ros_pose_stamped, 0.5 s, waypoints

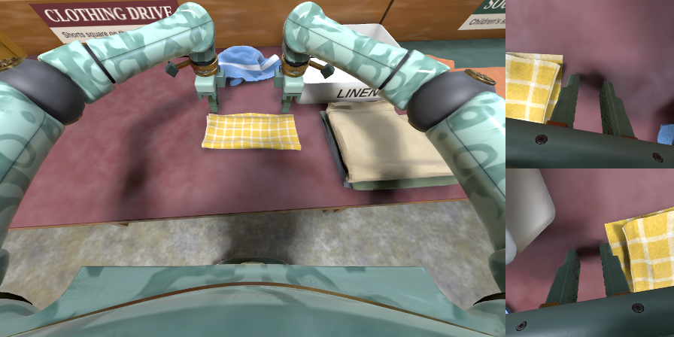R 633 -104 21, 6 0 -100, -100 1 -6, 24. L 639 123 18, 6 1 -100, 100 -2 6, 24. Base. Head 0 62. Camera 199 0 405, 47 0 -88, 0 -100 0
right_pose: {position: {x: 0.6332, y: -0.1036, z: 0.0209}, orientation: {x: -0.704, y: 0.710, z: -0.023, w: 0.022}}
right_gripper: {position: 0.0241}
left_pose: {position: {x: 0.6386, y: 0.1229, z: 0.0180}, orientation: {x: 0.713, y: 0.701, z: 0.025, w: 0.016}}
left_gripper: {position: 0.0242}
base: {forward: 0.0000, left: 0.0000, turn_left: 0.000}
head: {pan: 0.001, tilt: 1.083}

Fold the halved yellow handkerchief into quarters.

right_pose: {position: {x: 0.6432, y: -0.1035, z: 0.0673}, orientation: {x: -0.704, y: 0.709, z: -0.027, w: 0.026}}
right_gripper: {position: 0.0403}
left_pose: {position: {x: 0.6497, y: 0.1222, z: 0.0644}, orientation: {x: 0.712, y: 0.701, z: 0.028, w: 0.019}}
left_gripper: {position: 0.0395}
